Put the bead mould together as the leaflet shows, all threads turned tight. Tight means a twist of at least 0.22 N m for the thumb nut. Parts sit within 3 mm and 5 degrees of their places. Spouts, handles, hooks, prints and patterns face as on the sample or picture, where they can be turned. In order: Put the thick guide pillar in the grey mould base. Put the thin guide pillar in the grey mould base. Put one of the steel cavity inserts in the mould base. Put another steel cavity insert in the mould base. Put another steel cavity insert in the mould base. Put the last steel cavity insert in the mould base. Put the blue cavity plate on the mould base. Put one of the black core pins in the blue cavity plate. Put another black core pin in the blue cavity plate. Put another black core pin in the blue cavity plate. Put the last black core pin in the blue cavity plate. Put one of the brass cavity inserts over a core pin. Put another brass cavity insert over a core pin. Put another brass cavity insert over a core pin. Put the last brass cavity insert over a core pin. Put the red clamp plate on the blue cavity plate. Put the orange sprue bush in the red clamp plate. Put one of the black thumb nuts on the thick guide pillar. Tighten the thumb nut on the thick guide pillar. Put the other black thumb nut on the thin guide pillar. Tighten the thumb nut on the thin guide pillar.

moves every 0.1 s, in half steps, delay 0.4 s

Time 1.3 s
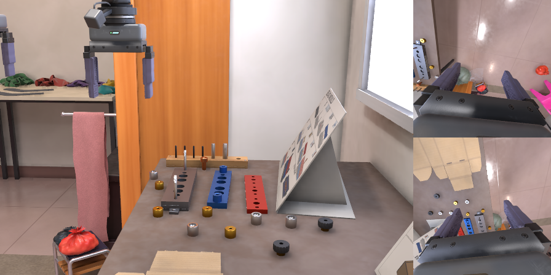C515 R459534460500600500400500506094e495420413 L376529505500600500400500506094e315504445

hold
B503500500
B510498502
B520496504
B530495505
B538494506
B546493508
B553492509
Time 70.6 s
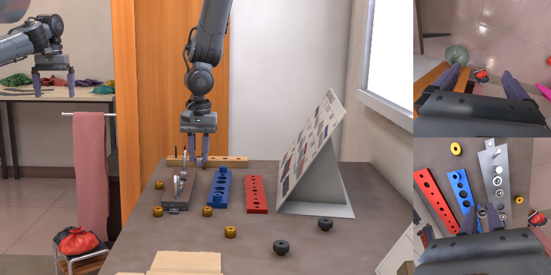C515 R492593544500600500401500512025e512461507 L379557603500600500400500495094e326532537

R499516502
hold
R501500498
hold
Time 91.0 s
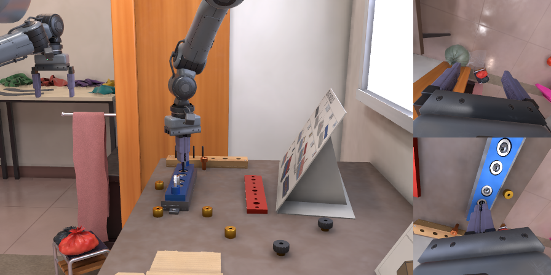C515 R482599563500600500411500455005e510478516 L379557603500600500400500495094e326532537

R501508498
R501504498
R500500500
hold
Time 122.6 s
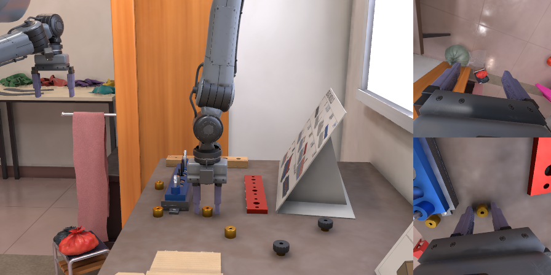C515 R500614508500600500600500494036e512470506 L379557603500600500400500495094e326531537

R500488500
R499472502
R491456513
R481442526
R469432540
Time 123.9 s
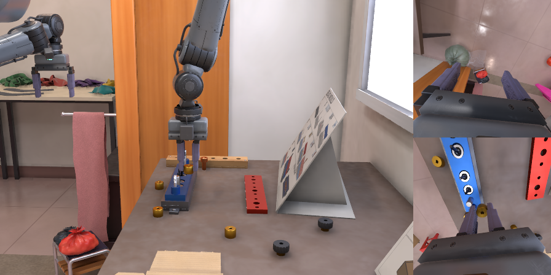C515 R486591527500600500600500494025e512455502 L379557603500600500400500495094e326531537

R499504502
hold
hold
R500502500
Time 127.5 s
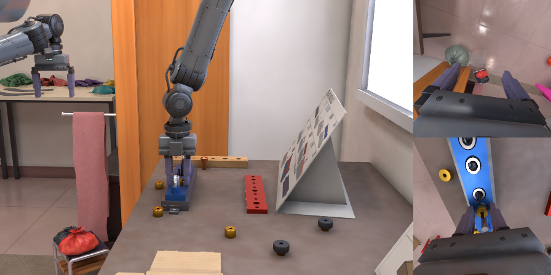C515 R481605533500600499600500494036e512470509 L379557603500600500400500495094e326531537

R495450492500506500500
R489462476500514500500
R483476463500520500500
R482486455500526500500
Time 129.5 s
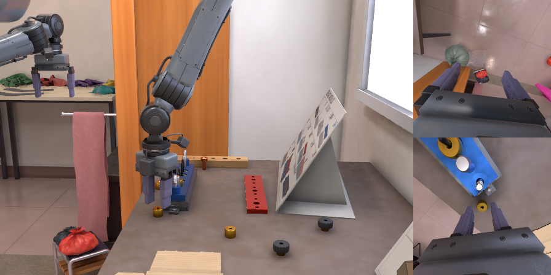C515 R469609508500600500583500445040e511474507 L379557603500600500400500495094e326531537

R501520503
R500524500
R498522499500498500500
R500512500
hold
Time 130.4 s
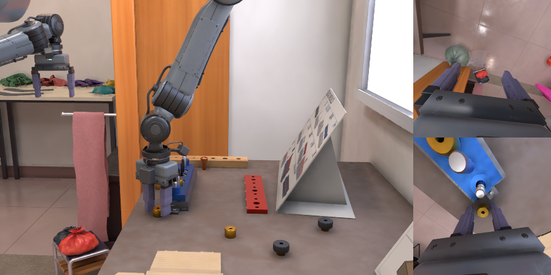C515 R469615508500600500584500445040e510479509 L379557603500600500400500495094e326531537

hold
hold
hold
R500494500
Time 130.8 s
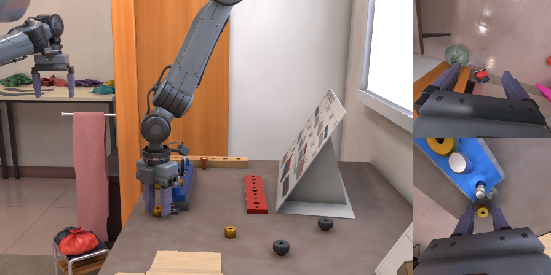C515 R469615508500600500584500445038e510479509 L379557603500600500400500495094e326531537

R500482500
R502460504500498500500
R505436510500496500500
R507420522500492500500
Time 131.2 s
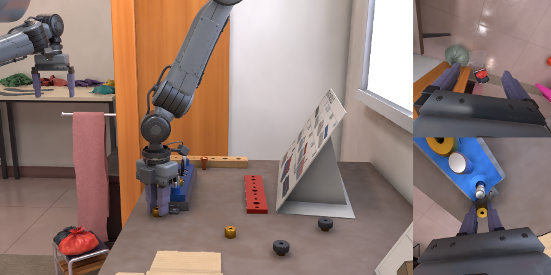C515 R469614508500600500584500445025e510479509 L379557603500600500400500495094e326531537

R511414531500486500500
R512428534500484500500
R512450534500486500500
R512472541500482500500
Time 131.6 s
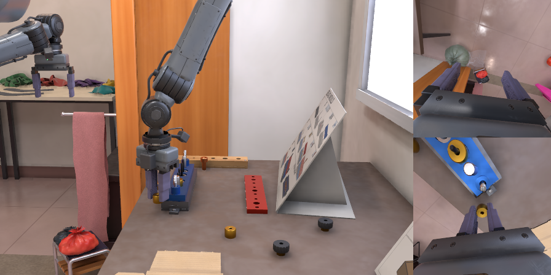C515 R470601510500600500585500448025e512466505 L379557603500600500400500495094e326531537

R516488556500476500500
R521500566500472500500
R526504574500468500500
R524508573500468500500
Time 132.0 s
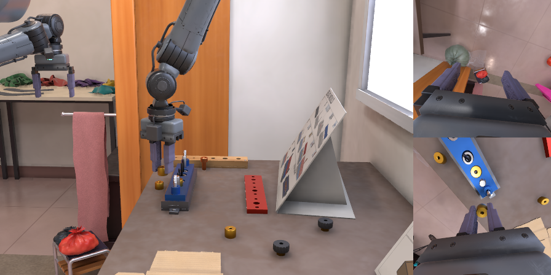C515 R473590517500600500590500457025e512456502 L379557603500600500400500495094e326531537

R522512569500470500500
R516516553498478499500
R510520533501486498500
R506516513
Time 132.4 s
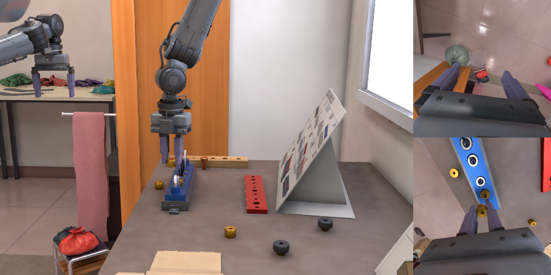C515 R478589532500600500598500479025e512457504 L379557603500600500400500495094e326531537

R502508501500498500500
hold
hold
hold
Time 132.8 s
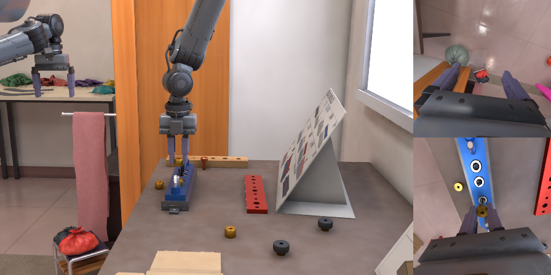C515 R481593542500600500600500494025e512464508 L379557603500600500400500495094e326531537

R500500500
R502502501
R502506501497500501500
R501510498
R500510500
R498510499
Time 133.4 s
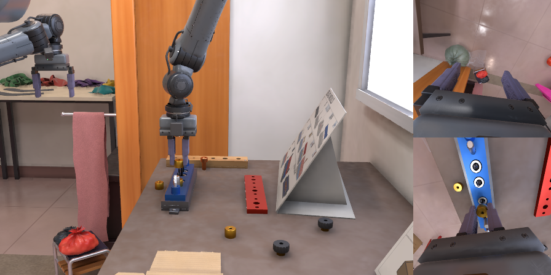C515 R481594542500600500600500494025e512464508 L379557603500600500400500495094e326531537

R500510500
R500510500
R500510500
R500510500
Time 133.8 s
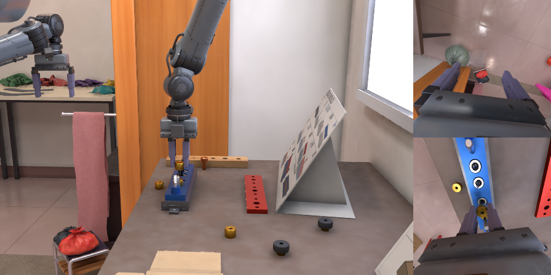C515 R481596542500600499600500494025e512466509 L379557603500600500400500495094e326531537

R500508500
R500508500
R500510500
R500510500
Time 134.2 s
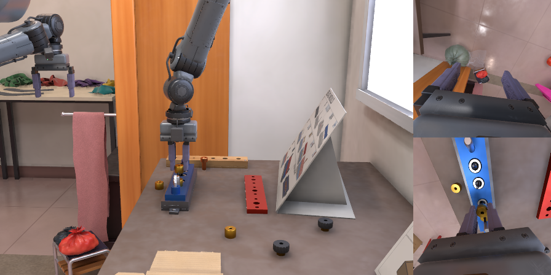C515 R481598542500600499600500494025e512468510 L379557603500600500400500495094e326531537

R500510500
R500510500
R500510500
R500510500
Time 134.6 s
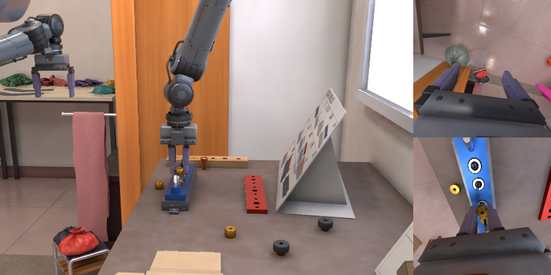C515 R481600542500600499600500494025e512470510 L379557603500600500400500495094e326531537

R502508501
R502508501
R500508500
hold
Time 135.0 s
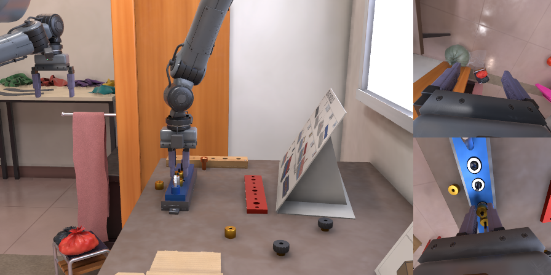C515 R481603542500600499600500494025e511472511 L379557603500600500400500495094e326531537

hold
R500502500500500500511
hold
hold
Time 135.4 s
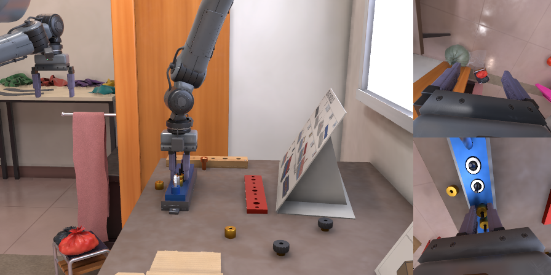C515 R481605542500600499600500494025e511473512 L379557603500600500400500495094e326531537

hold
R498496499
R500484500
R500468500500500500504
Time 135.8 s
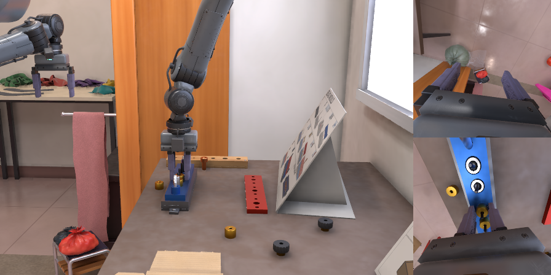C515 R481605542500600499600500494036e511473512 L379557603500600500400500495094e326531537

R501452498
R507450490
R517464470
R527478448
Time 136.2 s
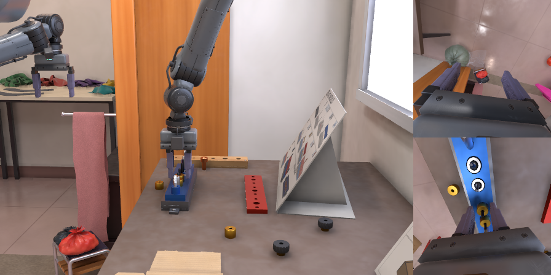C515 R481602542500600499600500494040e511472511 L379557603500600500400500495094e326531537

R536484426e502450461
R543490416
R543498416502502501500
R542510417
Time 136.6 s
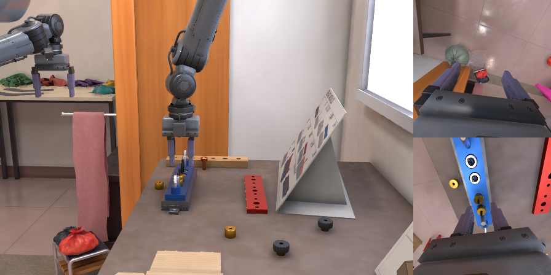C515 R484593536500600499600500494040e512460506 L379557603500600500400500495094e326531537

R543522418
R544530417
R543532416
R543532416501500498500
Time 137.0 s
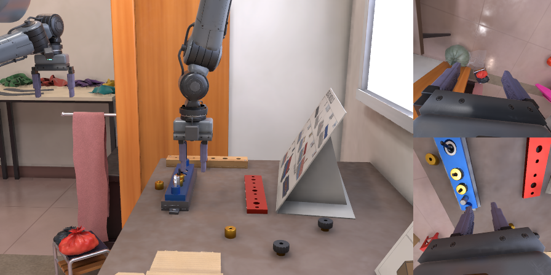C515 R493592519500600499600500493040e512452500 L379557603500600500400500495094e326532537

R543532416
R542532417
R540532424
R532530440
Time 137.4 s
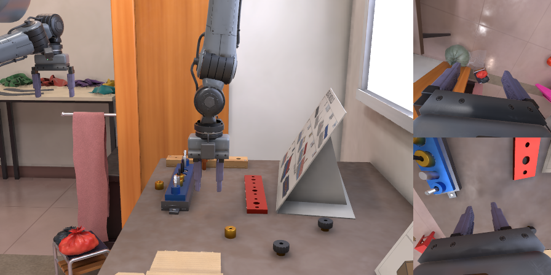C515 R502598501500600499600500493040e512453500 L379557603500600500400500495094e326532537

R518528464
R507522485
R502510497
R501502498
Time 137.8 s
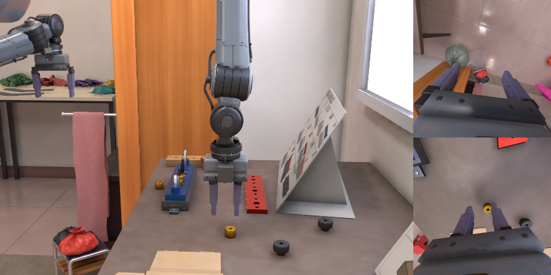C515 R512606482500600500600500493040e512464502 L379557603500600500400500495094e326532537

R501500498500500500500
R500500500
hold
R500504500
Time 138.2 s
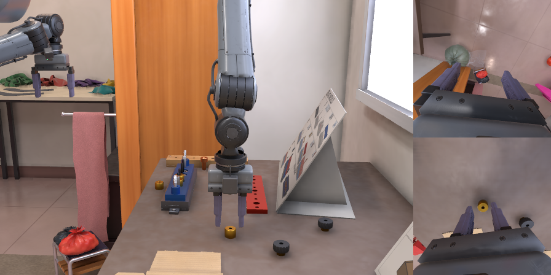C515 R512609480500600500600500493040e512467503 L379557603500600500400500495094e326532537

R502512501
R502520501
R502524501
R500520500
hold
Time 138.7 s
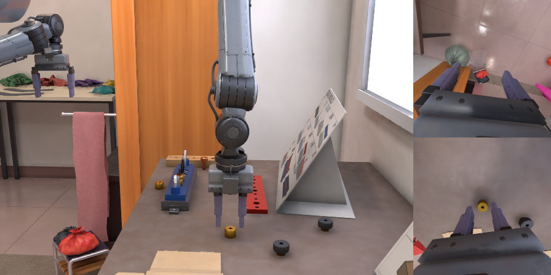C515 R513610480500600500600500493040e512468503 L379557603500600500400500495094e326532537

hold
R502500501500500500460
hold
hold
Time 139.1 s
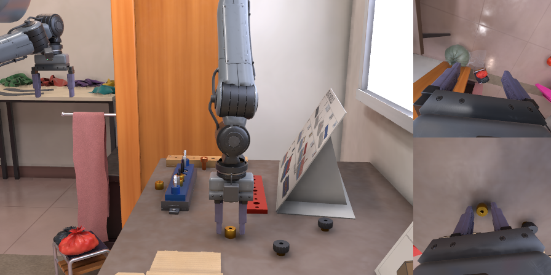C515 R513614480500600500600500493040e512473503 L379557603500600500400500495094e326532537

hold
hold
hold
hold
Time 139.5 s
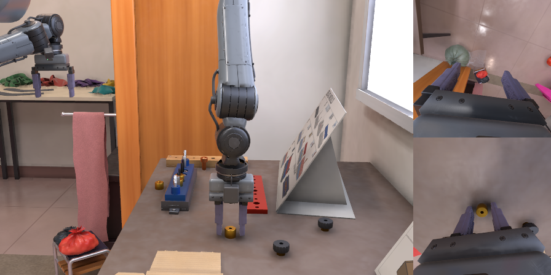C515 R513615480500600500600500493040e512473503 L379557603500600500400500495094e326532537

R500490500
R499476502
R496470514
R488468530
